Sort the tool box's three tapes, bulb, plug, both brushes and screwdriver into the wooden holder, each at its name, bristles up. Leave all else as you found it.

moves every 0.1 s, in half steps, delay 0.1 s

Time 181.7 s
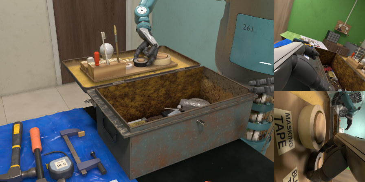C526 R507598520457575450575499433038t515510624i515580625m506545562e538520607 L587575421441540571580512559096t515512623i521394624m504394625e691591433

Rt500498500i500503500
Rt500494500i500507500m500499504
Rt500496500i500506500m500499506
Rt500499500m500500507
Rm500500506
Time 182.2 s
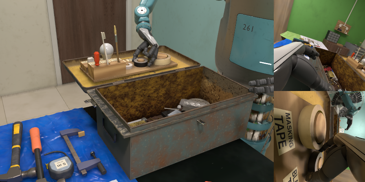C526 R507598520457575450575499433046t515505624i515587626m506544567e538520607 L587575421441539571580512559096t515512623i521394624m504394625e691591433

Rm500500505
Rm500500504
hold
hold
R501478504t500494500i500506500e515496511
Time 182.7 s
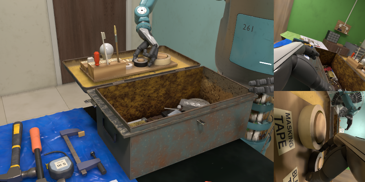C526 R507598520457575450575499433045t515506624i515588626m506544574e538520607 L587575421441540571580512559096t515512623i521394624m504394625e691591433

R501452509498498501500t500488500i500511500
R493432512496494501500t501484499i501514499
R486424512493490497500t501487499i501512498
R477422509t500493499
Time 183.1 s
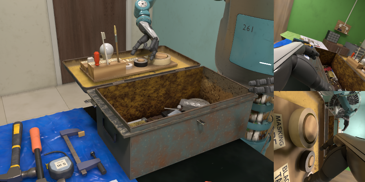C526 R506590521457574448576498435062t515495624i515599625m506544574e542517610 L587575421441539571580512559096t515512623i521394624m504394625e691591433

R476424507
R486432512500502500500
R500442517503504501500
R508454519504506502500
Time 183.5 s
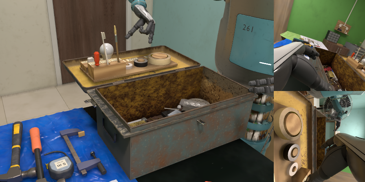C526 R502573524459574446577496437072t515488623i515606624m506544574e546513612 L587575421441539571580512559096t515512623i521394624m504394625e691591433

R511466517504506502500
R508482509
R502494503500502500500
hold
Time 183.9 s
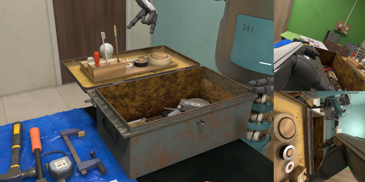C526 R504566527456575450575499434072t515488623i515606624m506544574e552508614 L587575421441539571580512559096t515512623i521394624m504394625e691591433

hold
hold
hold
hold
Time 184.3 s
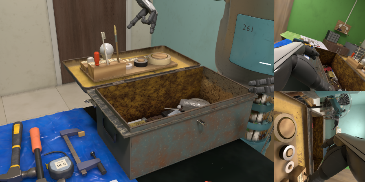C526 R504566527456574450575499434072t515488623i515606624m506544574e552508614 L587575421441539571580512559096t515512623i521394624m504394625e691591433

hold
hold
hold
hold
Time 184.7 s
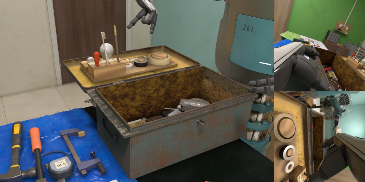C526 R504566527456574450575499434072t515488623i515606624m506544574e552508614 L587575421441539571580512559096t515512623i521394624m504394625e691591433

done
